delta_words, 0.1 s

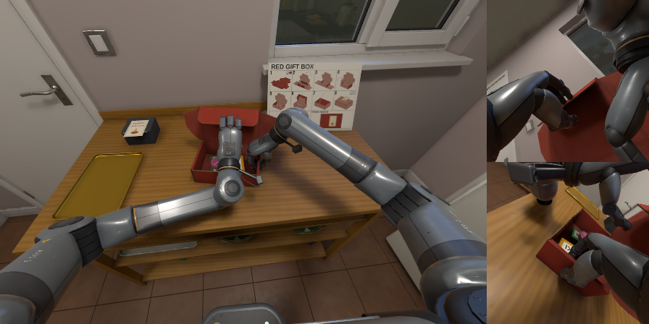R 55 514 456, 0 100 -1, -100 0 -3, 3, tips 18 36 123, 24 56 125, 6 55 124, -13 53 120. L -28 370 494, -3 28 96, 0 96 -28, 34, tips 17 -20 123, 26 -70 125, 6 -70 124, -15 -74 121. Base. Head -4 47. Camera 1404, 0 73 68, 100 0 0

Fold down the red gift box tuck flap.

R down 2 tipaway 0 close 3t505536481i498477489m500492496r500497499 L left 3 up 20 near 17 tipaway 0 open 1t500500500i500499500m500499500r500499500 B500500500
